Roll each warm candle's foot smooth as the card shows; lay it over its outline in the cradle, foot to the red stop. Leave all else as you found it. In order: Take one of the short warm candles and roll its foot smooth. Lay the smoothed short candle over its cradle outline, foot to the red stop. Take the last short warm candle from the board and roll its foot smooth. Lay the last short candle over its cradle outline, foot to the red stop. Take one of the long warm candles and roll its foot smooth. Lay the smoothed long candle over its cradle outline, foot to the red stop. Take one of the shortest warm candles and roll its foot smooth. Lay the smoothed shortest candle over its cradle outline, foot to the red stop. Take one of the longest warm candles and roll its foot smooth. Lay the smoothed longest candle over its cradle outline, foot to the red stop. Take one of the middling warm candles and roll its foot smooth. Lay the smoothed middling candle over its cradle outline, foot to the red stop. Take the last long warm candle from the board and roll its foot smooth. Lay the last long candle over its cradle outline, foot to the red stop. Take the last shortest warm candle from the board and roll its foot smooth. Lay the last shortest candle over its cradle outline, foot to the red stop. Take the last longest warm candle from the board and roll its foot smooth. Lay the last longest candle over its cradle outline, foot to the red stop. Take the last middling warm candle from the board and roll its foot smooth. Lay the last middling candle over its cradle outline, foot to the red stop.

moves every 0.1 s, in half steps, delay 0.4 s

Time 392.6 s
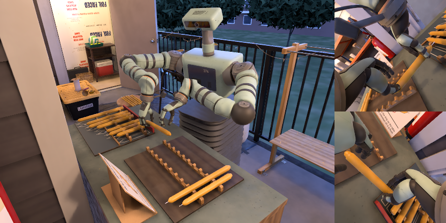C526 R473626489527592528435539434014t513526604i517553605m504553605e442567558 L494619473480596479573529562027t513481604i518441605m503441605e572592442

R494490500495448516500 L503498510498540486500
R494490500493440517500 L501498510499540485500
R496490499493438517500 L502500512499540485500
R497490499494438519500 L501502516498540486500
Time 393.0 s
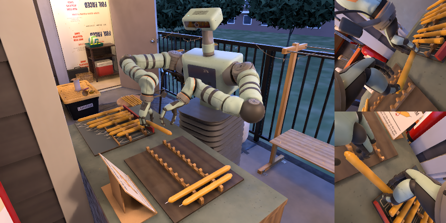C526 R472626488519593530443536426014t513526604i517553605m504553605e442568559 L495619474484597483590522538027t513481604i518441605m503441605e579589440

R497492499494438519500 L499504521498540486500
R497494499493438517500 L495510535498540486500
R497496499493440517500 L492516547498540486500
R499500498493444517500 L488520554498540486500
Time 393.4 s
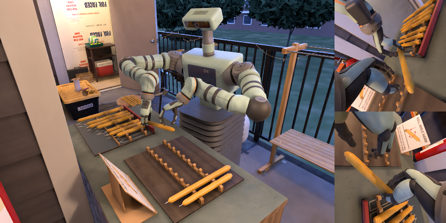C526 R470624488493596528478526406014t513526604i517553605m504553605e440572562 L496620477490598486599511508027t513481604i518441605m503441605e582587439

R502504499493446517500 L487520559498540486500
R504506499492446515500 L490520560498538486500
R508506498494448514500t501518493i500488496 L490520560498538486500
R511512496496456514500 L491522556499536485500
